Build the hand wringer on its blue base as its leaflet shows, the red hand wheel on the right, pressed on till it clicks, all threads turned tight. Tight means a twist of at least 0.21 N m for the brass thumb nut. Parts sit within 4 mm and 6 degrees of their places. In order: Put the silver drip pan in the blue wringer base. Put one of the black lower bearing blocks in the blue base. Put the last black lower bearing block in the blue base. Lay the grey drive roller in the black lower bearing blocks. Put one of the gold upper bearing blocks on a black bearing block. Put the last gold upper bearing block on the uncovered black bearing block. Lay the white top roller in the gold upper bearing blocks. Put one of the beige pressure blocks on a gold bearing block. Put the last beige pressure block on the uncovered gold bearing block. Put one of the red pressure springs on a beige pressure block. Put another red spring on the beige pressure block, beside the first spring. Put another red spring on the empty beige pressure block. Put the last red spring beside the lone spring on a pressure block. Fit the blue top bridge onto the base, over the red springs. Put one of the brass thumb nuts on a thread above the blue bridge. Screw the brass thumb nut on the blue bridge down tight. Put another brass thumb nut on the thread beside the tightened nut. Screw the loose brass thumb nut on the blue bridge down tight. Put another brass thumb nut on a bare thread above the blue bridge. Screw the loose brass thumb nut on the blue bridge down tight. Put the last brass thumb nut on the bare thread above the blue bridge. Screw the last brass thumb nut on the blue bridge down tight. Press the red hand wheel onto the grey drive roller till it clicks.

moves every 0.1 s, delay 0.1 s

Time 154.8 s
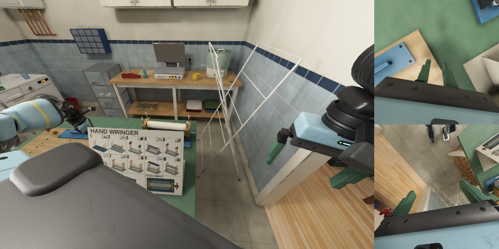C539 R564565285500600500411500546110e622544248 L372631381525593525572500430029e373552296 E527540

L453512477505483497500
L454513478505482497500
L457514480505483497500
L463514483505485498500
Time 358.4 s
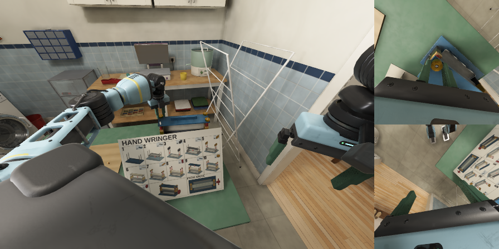C539 R564564285500600500411500546110e622543248 L464613401500600500589500546027e426556334 E527540

L500500503500532500500
L501500503
hold
hold
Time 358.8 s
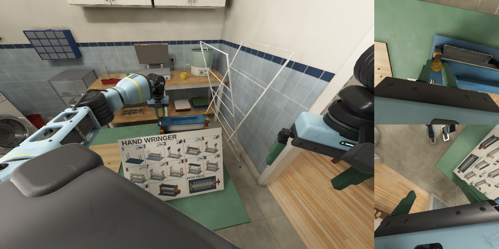C539 R564564285500600500411500546110e622543248 L464613401500600499599500510027e426556334 E527540

L501500503500522500500
L501500503500543500500
L501500503500552500500
L502500503500553499500
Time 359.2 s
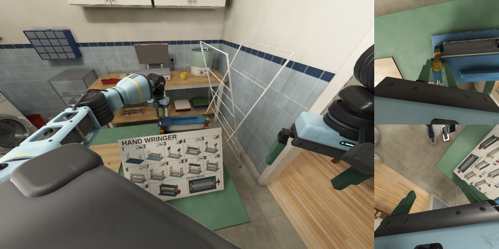C539 R564564285500600500411500546110e622543248 L464613401499600500596501471027e426556334 E527540

L502500503499554499500
L502500503499554499500
L502500503499553499500
L503500502499553499500
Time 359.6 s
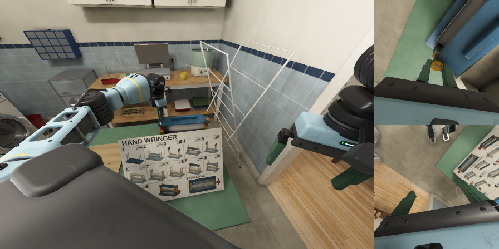C539 R564564285500600500411500546110e622543248 L464613401499600500547500412027e426556334 E527540

L503500502499553499500
L503500502499553498500
L503500501499553498500
L503500501499553499500
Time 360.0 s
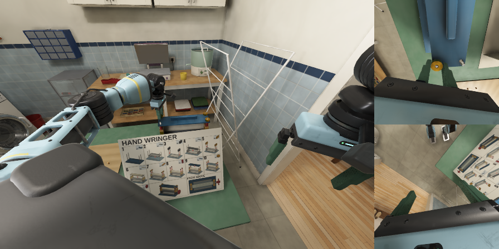C539 R564564285500600500411500546110e622543248 L464613402500600500473500404027e426556334 E527540

L503500501498553499500
L503500501498553500500
L503500500499553500500
L502500500499553500500
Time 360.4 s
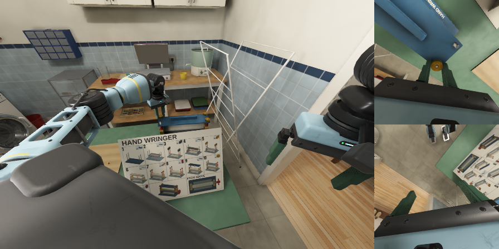C539 R564564285500600500411500546110e622543248 L464613402500600500413500450027e426555334 E527540

L502500500498554500500
L502500500498547500510
L502500500499510500508
L500500500501471500500
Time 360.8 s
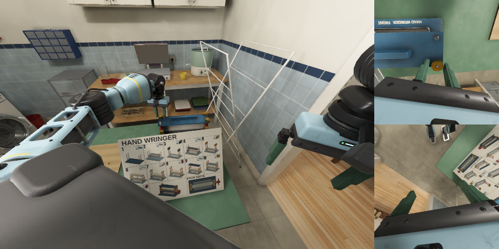C539 R564564285500600500411500546110e622543248 L464613402500600499401500515037e427555334 E527540

L500500500501452500500e499497500
L499500500501448500500
L500500500501447501500
L500500500501447501500
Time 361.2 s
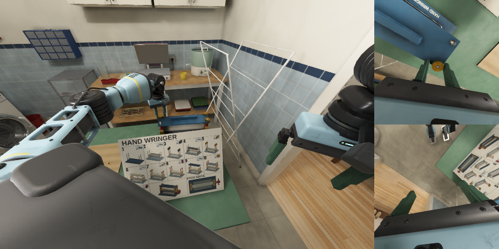C539 R564564285500600500411500546110e622543248 L464613402501600500414500449035e427555334 E527540

L500500500501448500500
L500500500501448500500
L500500500501448500500
L500500500501447500500
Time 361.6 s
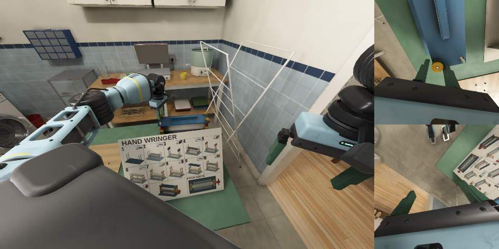C539 R564564285500600500411500546110e622543248 L464613402500600500475500403035e427555334 E527540

L500500500501447500500
L500500500501448501500
L500500500501448501500
L500500500502448500500
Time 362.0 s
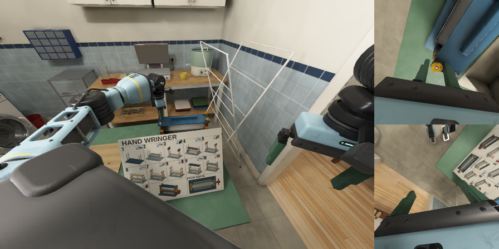C539 R564564285500600500411500546110e622543248 L464613402500600500550500413035e427555334 E527540

L500500500502448500500
L499500500501448500500
L500500500501448500500
L500500500501448500500
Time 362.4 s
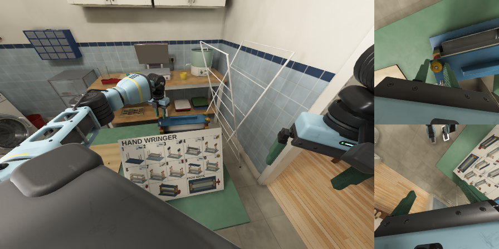C539 R564564285500600500411500546110e622543248 L464613402500600500596500473035e426556334 E527540

L500500500501447500500
L500500500501447501500
L500500500501448501500e502497501
L500500500501448500500
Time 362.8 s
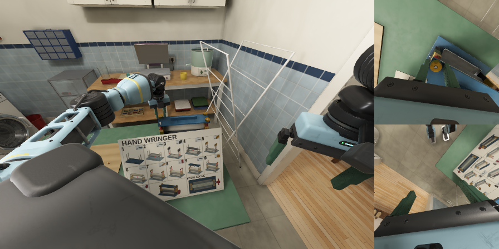C539 R564564285500600500411500546110e622543248 L464613402499600500587501549035e427556334 E527540

L500500500501448500500
L500500499501448500500
L501500500501448500500
L500500500501448500500
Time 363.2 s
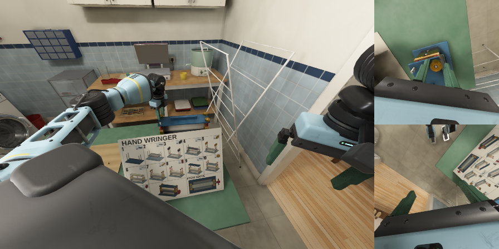C539 R564564285500600500411500546110e622543247 L464613402500600500529500596035e427556334 E527540

L500500500501447500500
L500500500501454500484
L500500500500491500500
L500500500499530500500
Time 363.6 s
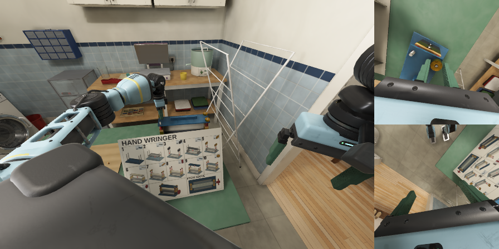C539 R564564285500600500411500546110e622543248 L464613402500600500463500593026e427557334 E527540

L499500501499549500500
L499500501499553500500
L499500501499553500492
L499500502499553500500
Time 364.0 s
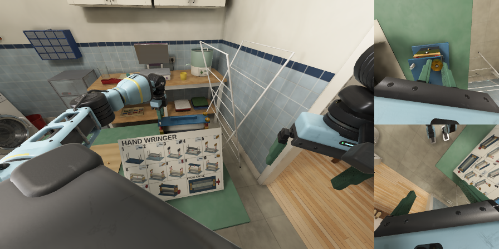C539 R564564285500600500411500546110e622543248 L464613401500600500531500595025e427557334 E527540

L499500502498553500500
L499500502499553500500
L500500503499553500500
L500500503499554500500
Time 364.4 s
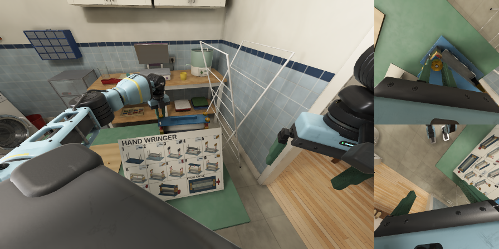C539 R564564285500600500411500546110e622543248 L464613401500600500588500547025e426556334 E527540

L500500503499554500500
L501500503500553500500
L501500504500553499500
L502500504499553499500
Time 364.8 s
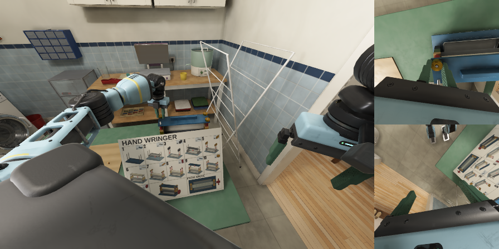C539 R564564285500600500411500546110e622543248 L464613401499600500596501471025e426556334 E527540

L502500503499553499500
L502500503500553499500
L503500503499554499500
L503500503499554499500
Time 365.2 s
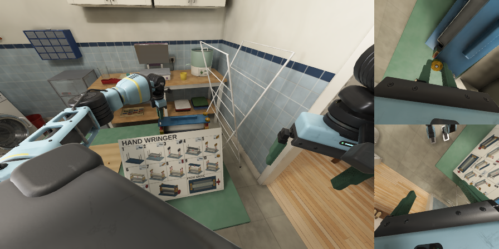C539 R564564285500600500411500546110e622543248 L464613401499600500548501412025e426556334 E527540

L503500502499553498500
L503500502499553498500
L503500501498553499500
L503500501498554499500
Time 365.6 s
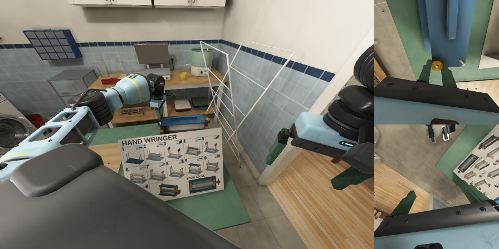C539 R564564285500600500411500546110e622543248 L463613402500600501473501404025e426556334 E527540

L503500501498554499500
L503500500498554499500
L503500500499553500500
L503500500499553500500
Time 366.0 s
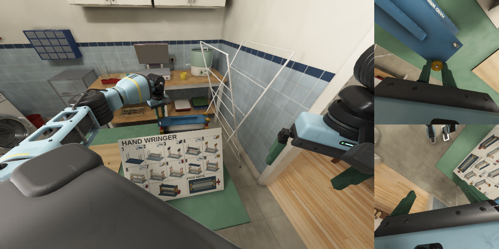C539 R564564285500600500411500546110e622543248 L464613402500600500413500451025e426556334 E527540

L502500500498553500500
L502500499498546500510
L502500499499510500500
L501500499500471500500
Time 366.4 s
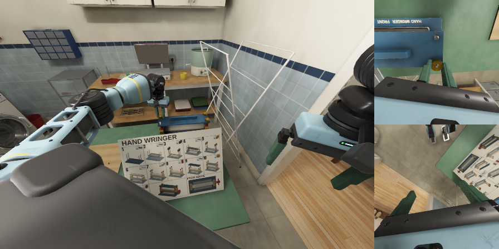C539 R564564285500600500411500546110e622543247 L464613402500600500401500514032e426555334 E527540

L500500500500452500500e501497500
L499500500501448500500
L500500500501448500500
L500500500501452500500
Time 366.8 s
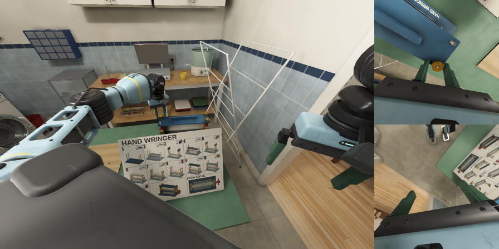C539 R564564285500600500411500546110e622543248 L464613402501600500414501448035e426555334 E527540

L500500500501469501500
hold
L500500500500498500500
hold
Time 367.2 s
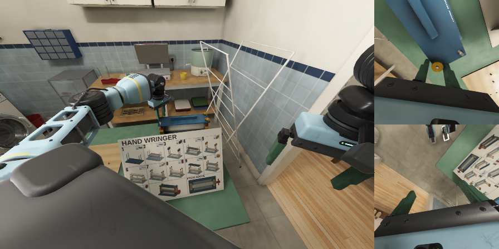C539 R564564285500600500411500546110e622543248 L464613402500600500439500421035e426555334 E527540

L500500500500497500500
L500500500500479500500
L500500500501459500500
L500500500501450500500
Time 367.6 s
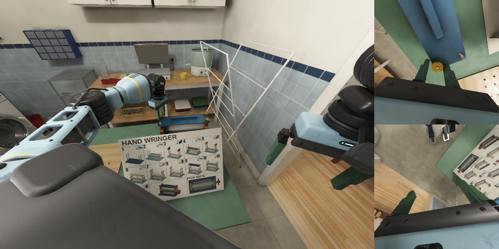C539 R564564285500600500411500546110e622543248 L464613402500600500458500409035e426555334 E527540

L500500500501448500500
L500500500501448500500
L500500500501448500500
L500500500501448500500
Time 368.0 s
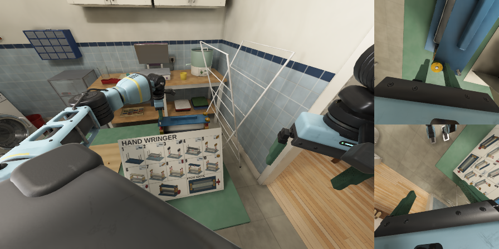C539 R564564285500600500411500546110e622543248 L464613402500600500532500405035e426555334 E527540

L500500500501448501500
L500500500501448501500
L500500500501448500500
L500500500501447500500
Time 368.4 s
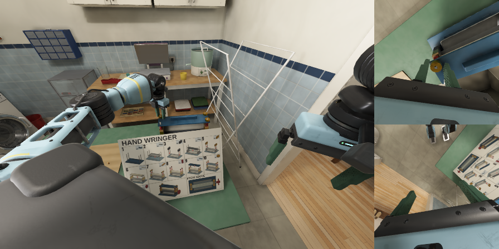C539 R564564285500600500411500546110e622543248 L464613402499600500589501455035e427556334 E527540

L500500500501447500500
L500500500501448501500
L500500500501448501500
L500500500501448500500e500497500
